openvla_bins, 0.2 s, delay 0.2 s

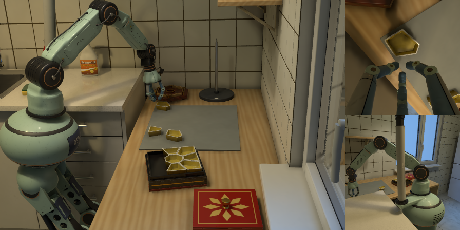R -87 -90 2288, 18 91 36, 42 26 -87, 18, tips 0 -17 146, 15 9 147, -15 8 147. Base. Camera 876, -4 -92 -38

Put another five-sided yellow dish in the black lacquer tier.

128 130 133 128 128 128 32 128 128 128 128 128 128 128 128 128 128 128 128
